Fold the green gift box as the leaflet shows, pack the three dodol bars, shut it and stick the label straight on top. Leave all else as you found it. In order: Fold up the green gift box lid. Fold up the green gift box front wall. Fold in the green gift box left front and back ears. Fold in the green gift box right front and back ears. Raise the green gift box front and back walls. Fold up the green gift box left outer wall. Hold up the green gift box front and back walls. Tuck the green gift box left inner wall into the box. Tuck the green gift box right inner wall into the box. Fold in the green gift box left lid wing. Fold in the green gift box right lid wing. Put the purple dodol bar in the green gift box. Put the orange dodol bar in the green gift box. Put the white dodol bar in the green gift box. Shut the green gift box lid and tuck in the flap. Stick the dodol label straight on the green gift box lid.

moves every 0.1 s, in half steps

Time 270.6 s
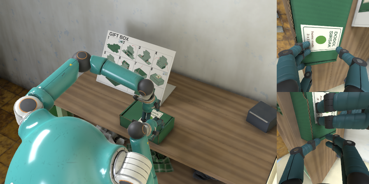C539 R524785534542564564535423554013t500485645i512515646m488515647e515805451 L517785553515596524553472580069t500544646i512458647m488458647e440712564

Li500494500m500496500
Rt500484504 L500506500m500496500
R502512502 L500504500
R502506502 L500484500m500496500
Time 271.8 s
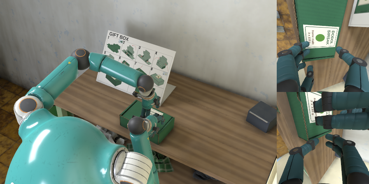C539 R524779534542565564535424554016t500482646i512515646m488515647e515803458 L516779553515596524553472580070t500544646i512456647m488457647e439709564

hold
L500502500
Rt500501500 L500504500
hold
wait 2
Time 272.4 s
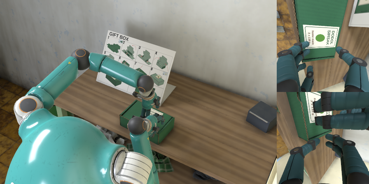C539 R524779534542565564535424554014t500484646i512515646m488515647e515803458 L516779553515596524553472580070t500544646i512456647m488457647e439709564

R504470504t500493500i500508500m500508500e474494533 L471486509
R507438509t500484500i500516500m500516500e412486569 L442472518
R505422513502502500500t500483500i500517500m500517500e359470589 L429464522
R503426510e357452589 L427464522
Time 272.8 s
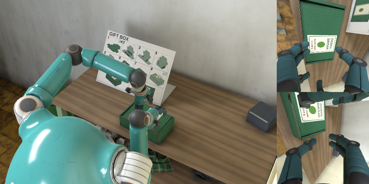C539 R525768536541564564536424554038t500471646i512527647m488527647e498800470 L506774556515596524552472580070t500544646i512456647m488457647e429705569

R504452504e409458560 L427464522
R502482500e465482522 L429464524e424472514
Ri500501500e494496503 L431466522e424474510
R500498500 L433466521e431482506
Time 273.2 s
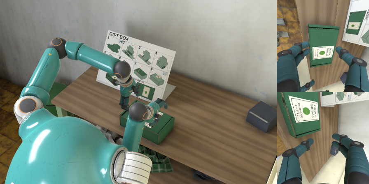C539 R525762536542565564536424554050t500466646i512532646m488533647e486794478 L491766561515596524553472580070t500544646i512456647m488457647e412700572

L454478515e451486503
L479492506e480492500
R502502500 L496500502
hold
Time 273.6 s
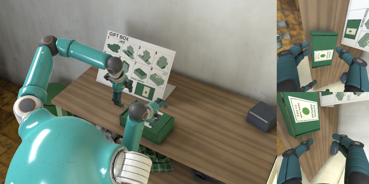C539 R525762536542564564536423553050t500466646i512533646m488533647e486794478 L484763563515596523553472580070t500544646i512456647m488457647e405698573

hold
hold
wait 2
L502498500
hold
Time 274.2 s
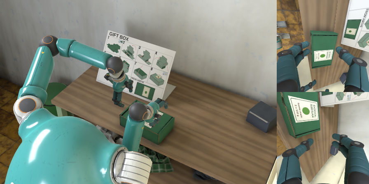C539 R525762536542564564536423553050t500466646i512533646m488533647e486794478 L485763563515596523553472580070t500544646i512456647m488457647e406698573

hold
hold
hold
hold
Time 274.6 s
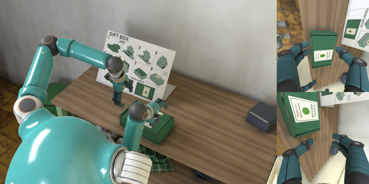C539 R525762536542564564536423553050t500466646i512533646m488533647e486794478 L485763563515596523553472580070t500544646i512456647m488457647e406698573

hold
hold
hold
hold
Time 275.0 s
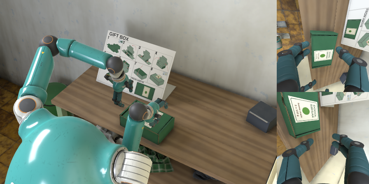C539 R525762536542564564536423553050t500466646i512533646m488533647e486794478 L485763563515596523553472580070t500544646i512456647m488457647e406698573

done
